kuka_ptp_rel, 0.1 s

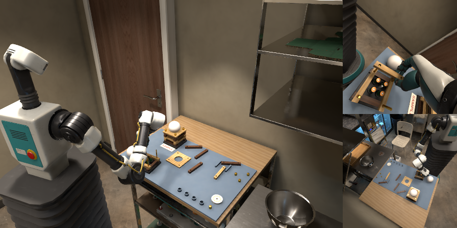R joints 15 26 112 64 -104 -50, 417 -230 119, 0 0 -100, 24 97 0, 12, tips 15 33 124, 24 60 125, 7 60 125, -10 43 55, -22 42 51. Torso joints 443. Base. Camera -629 -852 983, 81 34 -48, 36 -93 -5

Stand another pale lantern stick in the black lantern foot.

PTP_REL {A1 -0.19, A2 -0.20, A3 -0.23, A4 -0.31, A5 0.18, A6 -0.37}
GRIP(0.0)
